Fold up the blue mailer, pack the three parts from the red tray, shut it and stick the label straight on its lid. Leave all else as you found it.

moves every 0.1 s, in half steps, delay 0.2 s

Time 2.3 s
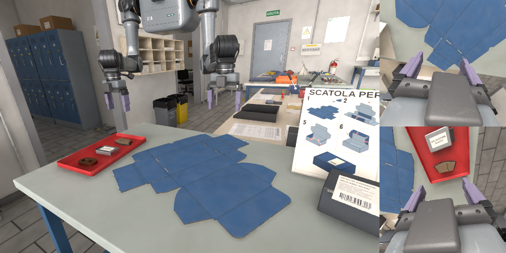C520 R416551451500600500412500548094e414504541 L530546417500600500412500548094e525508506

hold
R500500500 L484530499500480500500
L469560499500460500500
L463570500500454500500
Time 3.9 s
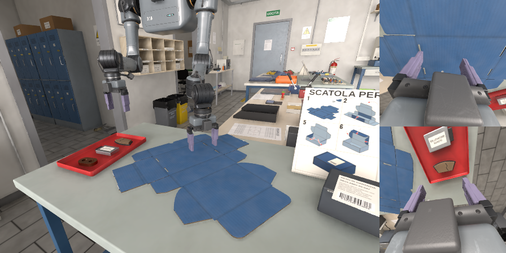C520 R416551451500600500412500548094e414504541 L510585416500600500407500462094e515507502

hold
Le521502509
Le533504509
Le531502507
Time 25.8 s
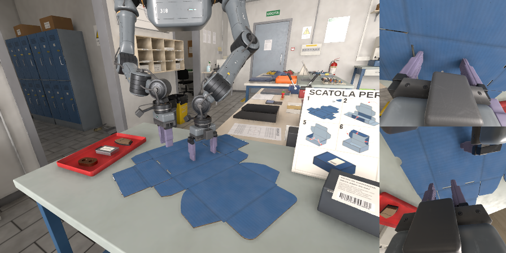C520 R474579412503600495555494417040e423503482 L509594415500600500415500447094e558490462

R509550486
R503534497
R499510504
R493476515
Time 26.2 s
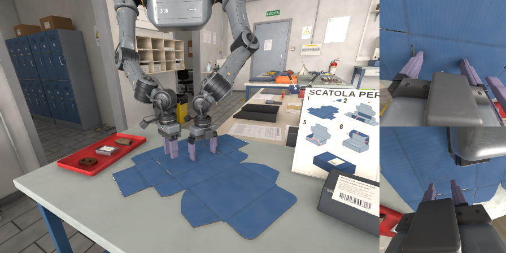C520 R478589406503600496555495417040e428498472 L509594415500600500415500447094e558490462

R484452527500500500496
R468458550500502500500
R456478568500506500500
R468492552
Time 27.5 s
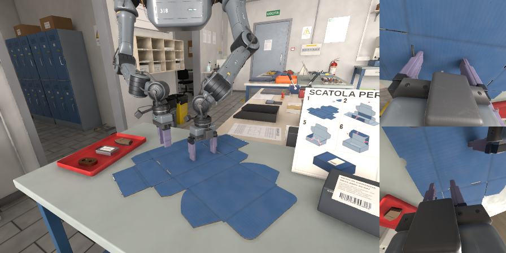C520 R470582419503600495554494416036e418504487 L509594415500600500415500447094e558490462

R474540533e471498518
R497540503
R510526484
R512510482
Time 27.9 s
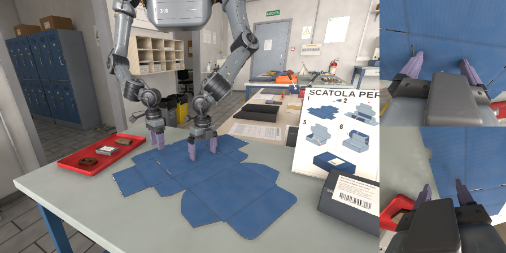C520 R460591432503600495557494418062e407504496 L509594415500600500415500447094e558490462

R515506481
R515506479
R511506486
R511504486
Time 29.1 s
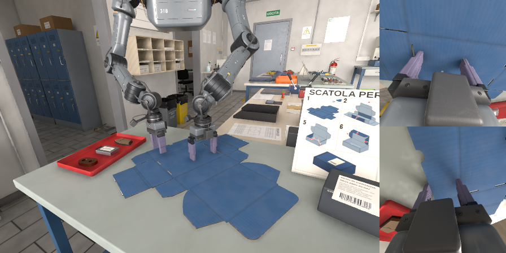C520 R462593427509599487557484419064e404503494 L509594415500600500415500447093e559490462

L505500497498500500500
hold
hold
R505500507507498504500 L501494494500492498500
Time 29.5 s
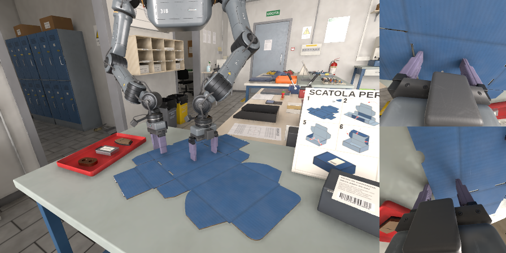C520 R463593427508599488557486419062e405503493 L510594414500600500416500446094e559490462

R509500516514496509500 L501490488502486498500
R514502520 L498494473502490498500
R515502516503500503500 L496500460
R508500510 L494504472
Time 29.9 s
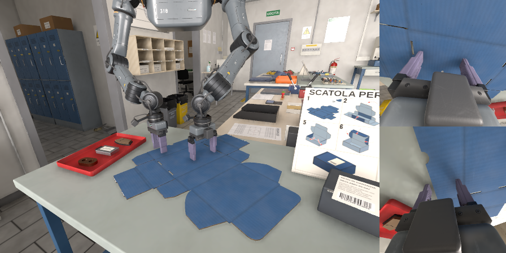C520 R463593429505600494559492419062e408504493 L509592414501600500418501442094e558490462

R503500503 L498506489
L502508500
L500508502
L500510500
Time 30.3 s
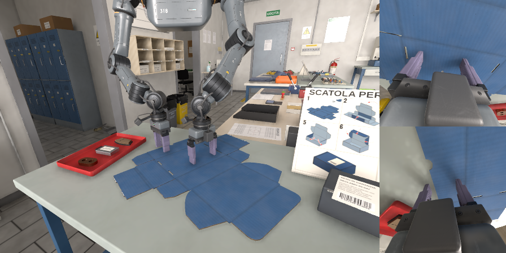C520 R465593432503600495559494419062e409504493 L509593408502600501419502441094e552487458

L500512502
R500502500 L502514502502500498500
R500506498 L502514502
R498506498 L502516502
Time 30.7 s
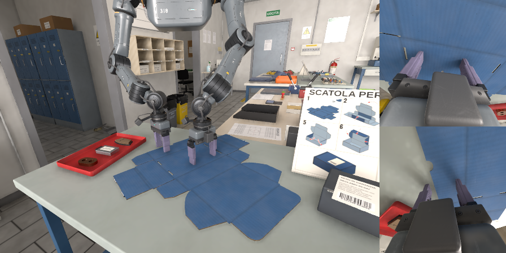C520 R466593432503600495559494419062e409504493 L509594408500600500419501441093e552487459

R498504498
L501518504
hold
hold
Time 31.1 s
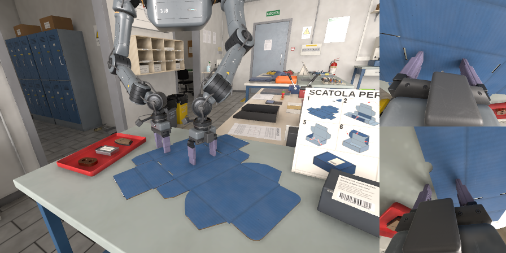C520 R466594431503600496559494419063e410504492 L509594408500600500419500441093e552487459

R498502500
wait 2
R501504494
R506504489
R507504485
R510504484
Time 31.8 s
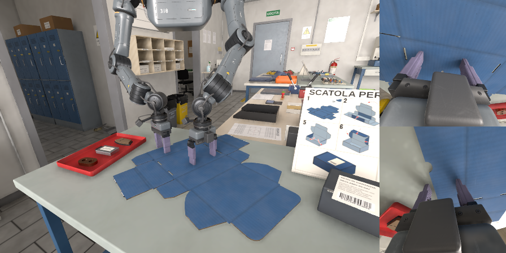C520 R466594431503600496559495419063e411504492 L509594408500600500419500441093e552487458

R507504487
R506504489
hold
hold
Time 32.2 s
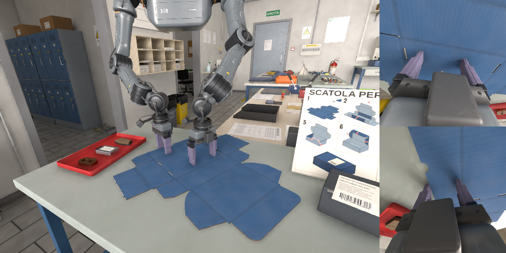C520 R467594430502600497559496419063e412504490 L509594408500600500419500441093e552487458

hold
R504504491
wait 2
R505504487 L501518506
R508502483 L502518511
R508502481
R508502481
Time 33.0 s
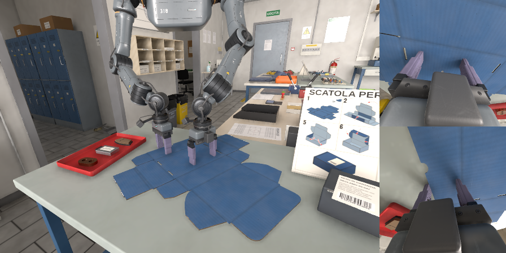C520 R467594430502600497559496419063e413504490 L509594408500600500419500441093e552487458

hold
hold
hold
R509502488495500497500
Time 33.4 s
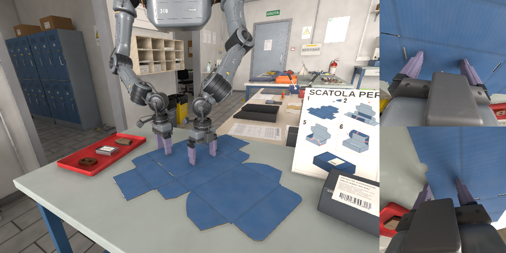C520 R467594429502600497559496419064e413504489 L509594407500600500420500441094e552487458

R509500488493500494500
R509498488493500494500
R509498488491500494500
R509496488488500491500
R509494488484500488500
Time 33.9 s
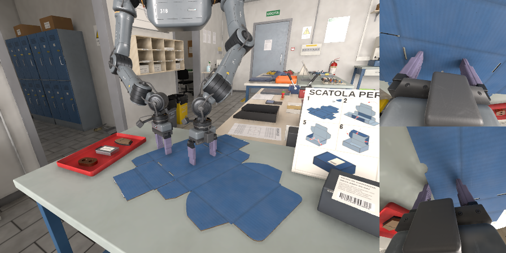C520 R467594428503600496559495420064e412504489 L509594407500600500420500441094e552487459

R509492488484502488500
R509492488484502488500
R509492488482500488500
R509490488483500486500
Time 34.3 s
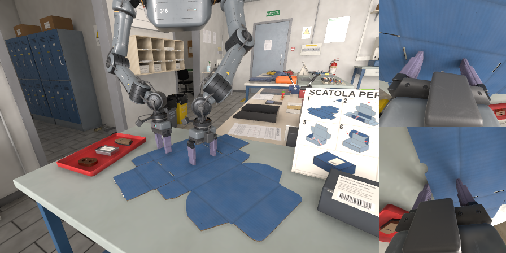C520 R467593428507599490559487420064e408503492 L509594407500600500420500441094e552487459

R509490488485500486500
R509488488484500488500
R499504506503500503500 L503500497500500500500
hold
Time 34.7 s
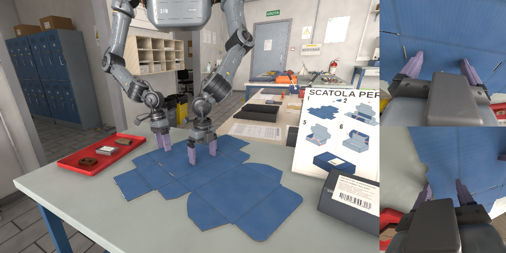C520 R468592428514597481558476422064e401502494 L509594408500600500420500441094e552487459

hold
R496500501
hold
R502502502503500503500 L502498498500504498500
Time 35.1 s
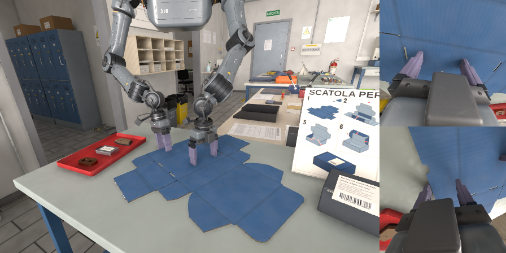C520 R468592428513598482558478422062e402503494 L509594407500600500420500441094e552487459

R502502509509498506500 L501492496500512498500
R503502513512498509500 L497490493500520498500
R504504511510500508500 L498494491500522498500
R507504506509500506500 L498498491502520498500
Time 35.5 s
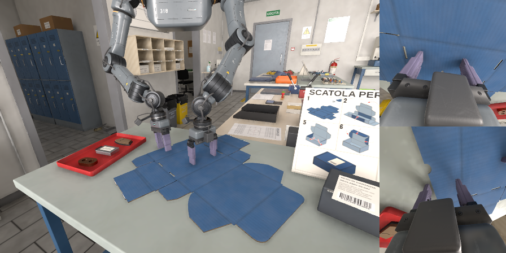C520 R468592429511598486559482421062e404503493 L509593407501600500417501444094e552487458

R507504506507500506500 L498502491502520498500
R507504504505500505500 L496502491502518498500
L499506496
L498510500500502500500
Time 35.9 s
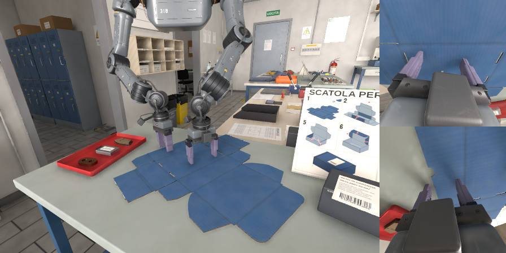C520 R469593431506600492560491420062e409504492 L508592405502600501409502458094e548484455

L502510500
L500508502
L502510502
R498504500 L501514504
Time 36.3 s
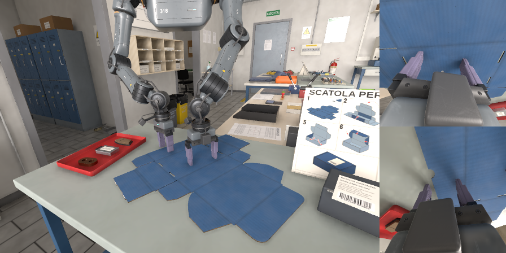C520 R469593431504600494560492420062e410504491 L508593404502600501407503462094e545483455

R498504498 L503516507
L502520509
R500502500 L502522509
R500504500 L504524511
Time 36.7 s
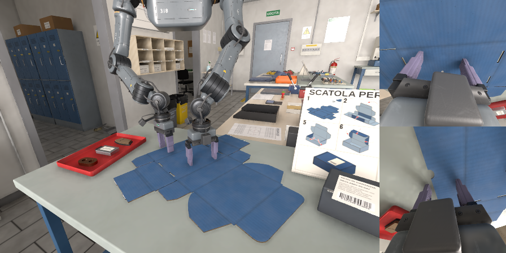C520 R470594431505600494560492420062e410504491 L508594404501600501407501463093e546484455

hold
hold
hold
hold
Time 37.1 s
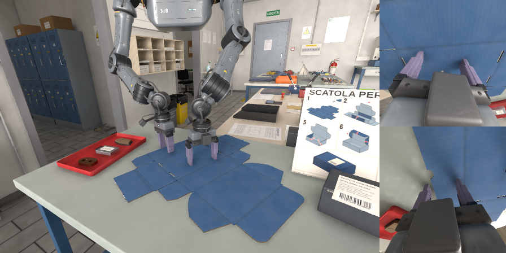C520 R470594431504600494560493420063e411504491 L508594404500600500407500463093e547484455

hold
R501502496
R504502493
R506502491
R509502488
R507502487
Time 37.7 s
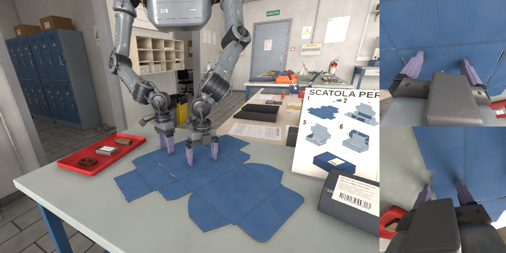C520 R470594431504600495560494420063e412504490 L508594404500600500407500463093e547484455

R509502488
R504502491
hold
hold
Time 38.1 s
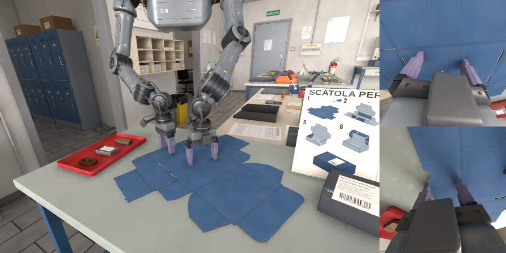C520 R471594430503600495560494420063e413504489 L508594404500600500407500463093e547484455

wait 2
R502502490
R502502490497498497500
R502500490
R502500490493500496500
R502498490491500494500
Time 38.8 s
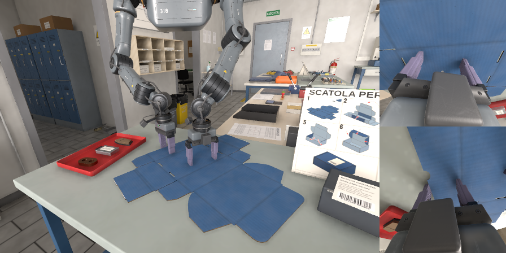C520 R471594429503600496560495421064e414504489 L508594404500600500407500463093e547484455

R502496490492500492500
R502494490490500492500
R502494490488498491500
R502494490488498491500
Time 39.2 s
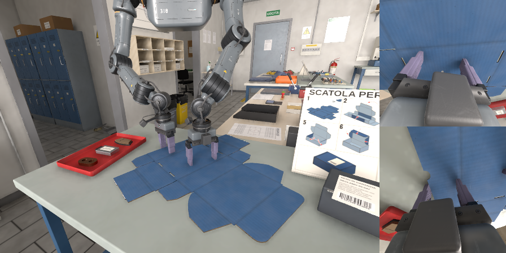C520 R471594429505600494560492421064e412504490 L508594404500600500407500463093e547484455

R502492490488500491500
R502492490488500491500
R502490490488500491500
R502490492488500491500
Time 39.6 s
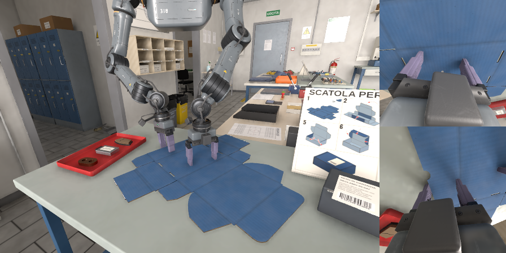C520 R471593429510599487560484421063e407503492 L508594404500600500407500462093e547484455

R502490492488500491500
R502488492486500491500
R502488492486500491500
hold
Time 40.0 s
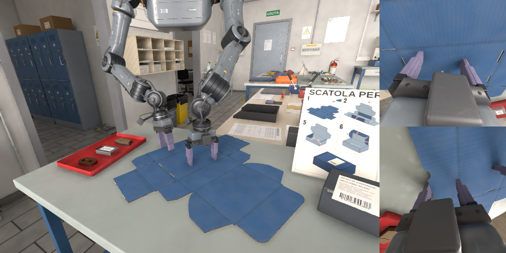C520 R471592429515597480559475423063e401502494 L508594404500600500407500462093e547484455

hold
L503524513
hold
R504494493497500497500
R504494491493500494500
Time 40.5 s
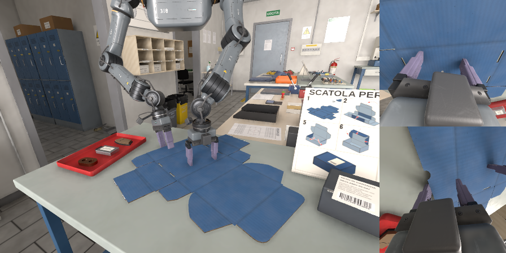C520 R471591429519595476558469424063e398501495 L508594404500600500407500462093e547484455

R504492491491500494500
R506488489491500494500
R507486487490500492500
R507484487490500492500
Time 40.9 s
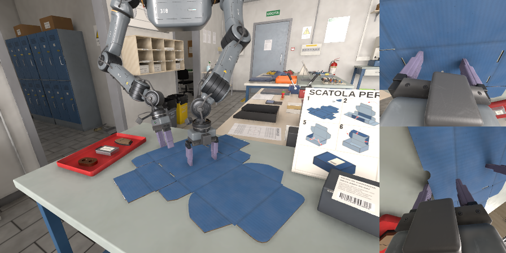C520 R471590429521594473557466426064e397501496 L508594404500600500407500462093e547484455

R507482487491502494500
R509480486493500494500
R510480484
R512478482498502498500
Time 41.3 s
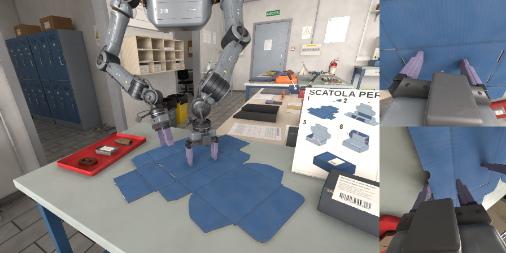C520 R471588429523592469556461427064e394500497 L508594404500600500407500462093e547484455

R515476481500502500500
R514474474502500502500
R511476468505500505500
R499478451509502506500
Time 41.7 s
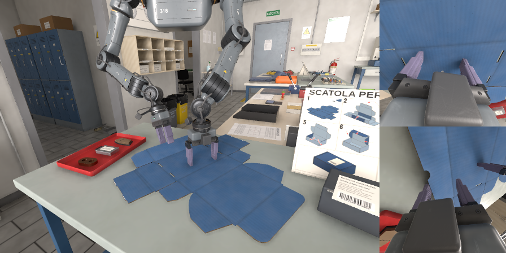C520 R471584428522593471557464426064e395500497 L508594404500600500408500462093e547484455

R499502504500500500493 L500500500500500500500
hold
hold
hold
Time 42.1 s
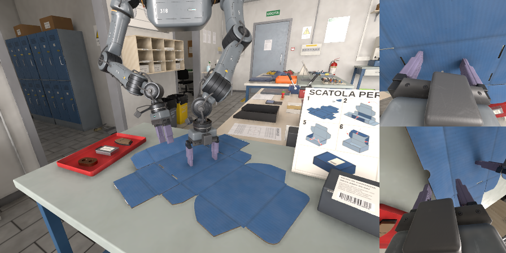C520 R471583426519595475558469425062e398501493 L508593402499600499408499461094e548484455

R500500498
R500502502
R476510487493496492500 L500502500500500498500
R448518466485492486500 L500504498503500497500
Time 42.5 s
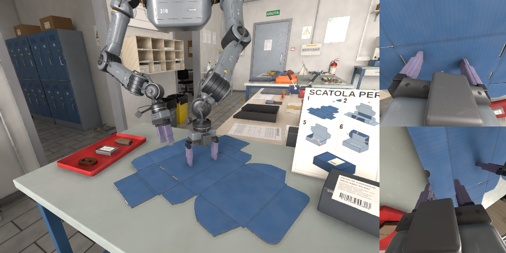C520 R472583426520595474558467425056e397501495 L508594404500600500408500461094e547484455

R430524456483492486500 L498508502503500497500
R434528455485496486500 L499512504
R462522469488500489500 L500514508
R489514483493500494500 L500516508
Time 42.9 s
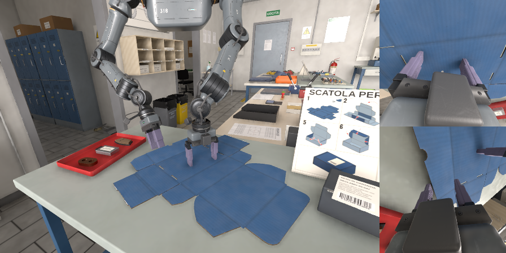C520 R461587419529589466558455432056e390497495 L508594403501600501408501462093e545483454

R504508493 L500516510
R504502493
R503498495
R503494497
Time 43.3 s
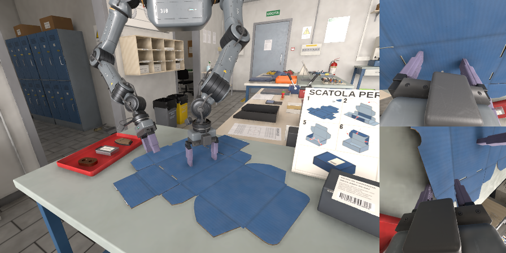C520 R459589415533586462556450434056e389497494 L508594403500600500408500462093e546484455

R503488497
R503484495
R506480493500500500500
R506476491502500502500
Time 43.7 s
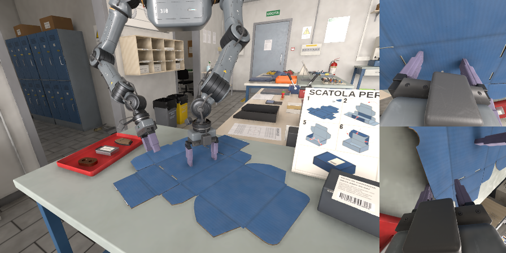C520 R459588414533587462556450434057e389497493 L508594403500600500408500462093e546484455

R509474488505500505500
R512474484507500506500
R509482488505500503500
hold
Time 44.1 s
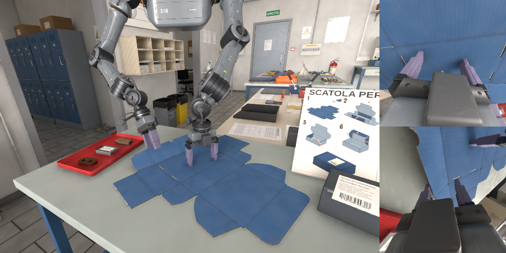C520 R461583412530589465558454432057e389496491 L508594403500600500408500462093e546484455

hold
R509490486508500508500
R516484473517500516493
R524482464522500519500
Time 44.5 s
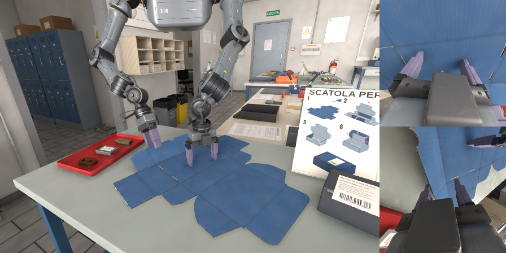C520 R461582412528591468559458431057e390497489 L508594403500600500408500461093e546484455

R523488468526500520490
R523490472521500517500
R517496479517500516497
R514500485515500516500
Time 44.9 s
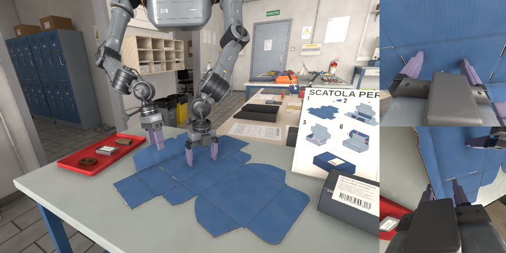C520 R466579405514598484564479426048e404497476 L508594403500600500408500461093e545484455

R516498481513500513495
R524500473
R533506462503500503500
R535520461
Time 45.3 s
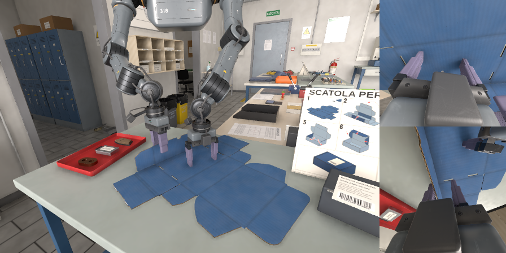C520 R469579401504600495565493424041e417494465 L508594403500600500408500461093e545484455

R535534463
R524546475
R513550487
R505544497
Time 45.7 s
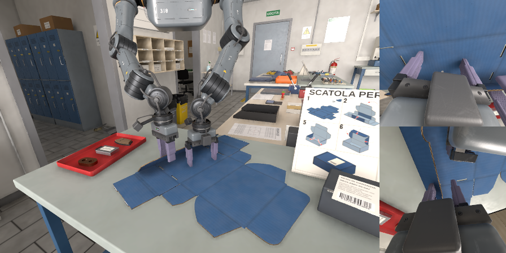C520 R477584393503600497565495424041e430488456 L508594403500600500408500461093e545484455

R499534504497502497500
R491506512
R483478523495502495495
R466472542
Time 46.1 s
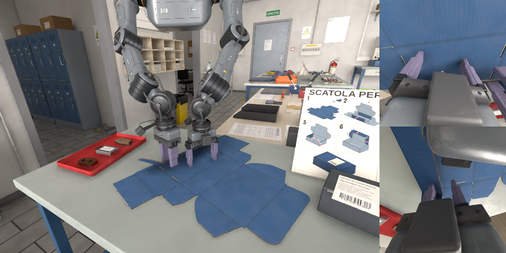C520 R478586391502600498565497424041e437484452 L508594403500600500408500461093e545484455

R456482552
R467494538
hold
hold
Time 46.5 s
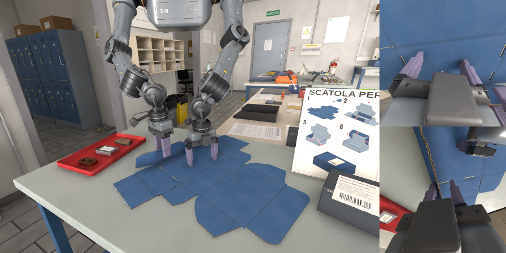C520 R471581399504600496565494424036e422492461 L508594403500600500408500461093e546484455

hold
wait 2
R481532520512498511488
R468562534522498519481
R476560527515500514500
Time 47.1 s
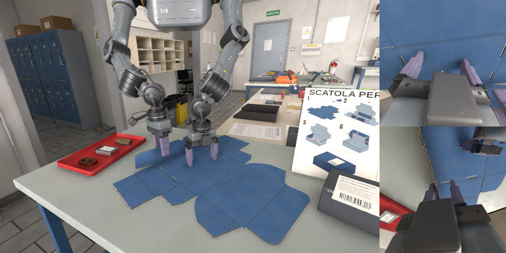C520 R470581400504600496565494424037e420492462 L508594403500600500408500461093e545484455

R487540513505500505500
R492522507
hold
hold
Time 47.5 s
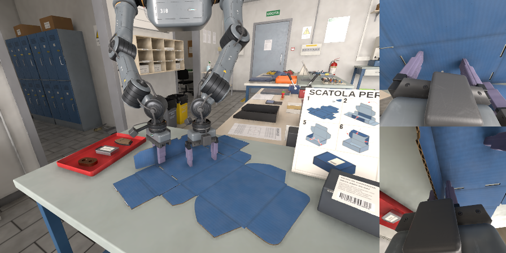C520 R466593405495600507565508425018e428490458 L508594403500600500408500461093e545484455

R497502503500500500483
hold
hold
hold
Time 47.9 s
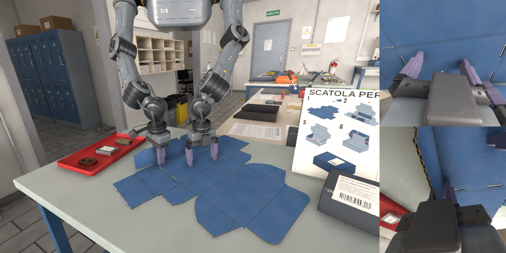C520 R466593405495600506565508425018e428490458 L508594403500600500408500461093e545484455

hold
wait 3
L501490513
R496502507 L503464513
R498502518502506500500 L514436509503504497500
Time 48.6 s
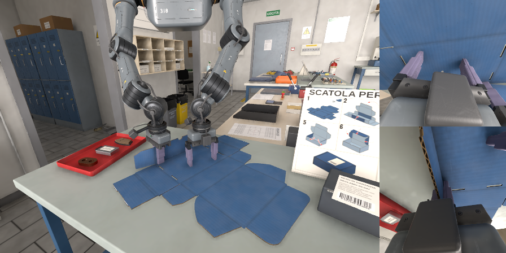C520 R466593405495600506565508425007e428490458 L508594403500600500408500461093e545484455

R497502530500512500500 L528428510500508498500
R506502546500518500500e480530545 L535452516500508500500
R518502559502524500500e488532553 L533482519502508500500
R530502560502526500500 L533496518500508500500
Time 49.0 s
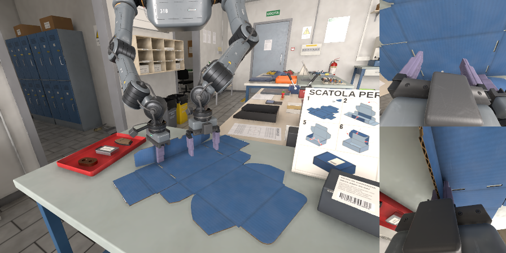C520 R465593408495600506562508422007e425492462 L510582405502600501407502464094e557484456

R537502555500526500500 L534500514500508500500
R546504553500526500500 L535502516500508500500
R546502549502524500500 L531502515500508502500
R548502550502524500500 L533502516500508502500
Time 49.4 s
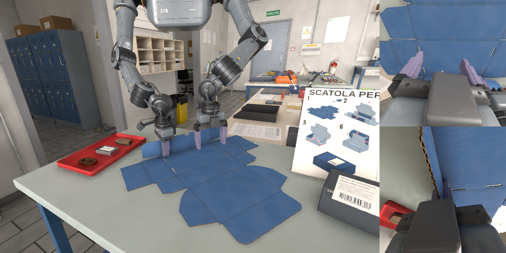C520 R471593421497600507545508411007e424499473 L518579409502600501405502470094e567485459

R549502548500524500500 L533500516500508500500e537494508
R538504539500520498500 L533500518500508500500
R527502526500514500500 L528500512500508502500
R515502514 L517502508
